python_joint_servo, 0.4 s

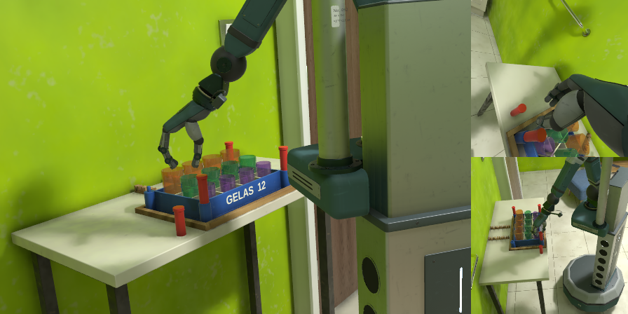R joints -63 7 136 -1 -6, 247 398 162, 6 0 -100, 38 93 2, 33, tips 15 23 125, 21 71 125, 4 71 125. Torso joints 612. Base. Camera -848 504 411, 96 -19 -22, -22 -97 -8
arm.servo_j([-1.106, 0.119, 2.373, -0.020, -0.098])
arm.gripper.move(0.033)
arm.move_thumb(0.015, 0.023, 0.125)
arm.move_index(0.021, 0.071, 0.125)
arm.move_middle(0.004, 0.071, 0.125)
torso.move(0.612)
base.move(0.000, 0.000, 0.000)

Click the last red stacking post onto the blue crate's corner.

arm.servo_j([-1.133, 0.242, 2.337, -0.091, 0.137])
arm.move_index(0.021, 0.072, 0.125)
arm.move_middle(0.004, 0.072, 0.125)
